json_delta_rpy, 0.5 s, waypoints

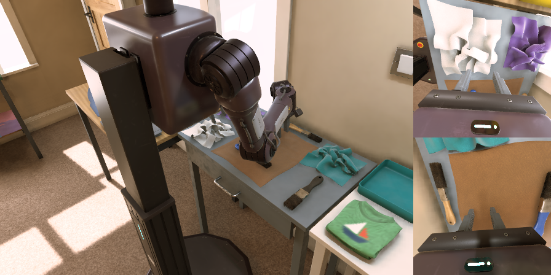R 511 -26 856, 12 0 -99, -99 0 -12, 37. L 362 209 897, 21 0 -98, 98 -1 21, 50. Base. Camera -316 -679 1613, 45 67 -59, 78 -62 -10

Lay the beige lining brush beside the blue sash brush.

{"right": {"position": {"x": 110.3, "y": -4.4, "z": -5.2}, "rotation": {"roll": 0.4, "pitch": -3.5, "yaw": -0.1}}, "left": {"position": {"x": 0.0, "y": 0.1, "z": 0.0}}}
